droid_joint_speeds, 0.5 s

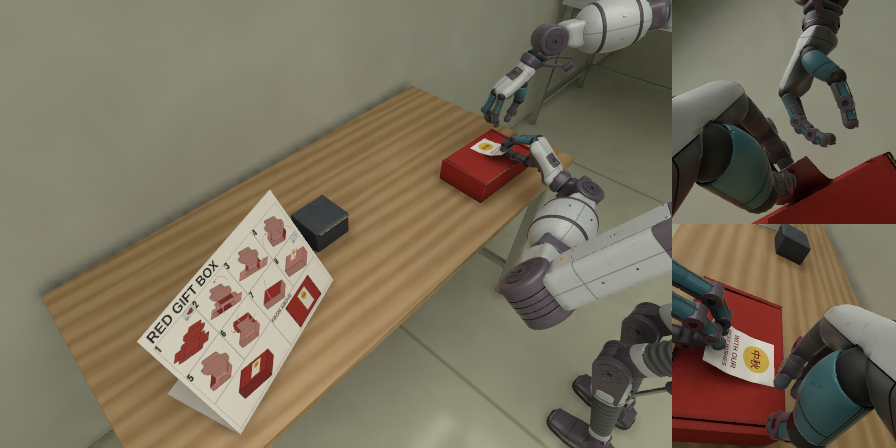R joints 99 46 -94 96 97 -44 -26, 718 -97 919, -1 0 -100, 34 94 0, 26, tips 21 35 153, 30 81 155, 5 81 154. L joints 52 31 -84 110 -70 -80 98, 629 -21 884, 91 -1 -41, -41 1 -91, 0, tips 22 -53 151, 29 -68 153, 6 -68 153. Torso joints 499. Base. Camera 144 1055 1697, 54 -43 -72, -65 -76 -4

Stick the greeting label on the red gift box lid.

[0.01, -0.17, -0.08, -0.02, -0.14, 0.09, 0.21, 0.78, 0.000, 0.000, 0.000, 0.000, 0.000, 0.000, 0.000, 0.000, 0.000, 0.00, 0.00, 0.00, 0.00, 0.00, 0.00, 0.01, 1.00, 0.000, 0.000, 0.000, 0.000, 0.000, 0.000, 0.000, 0.000, 0.000, 0.000, 0.000, 0.000, 0.000]
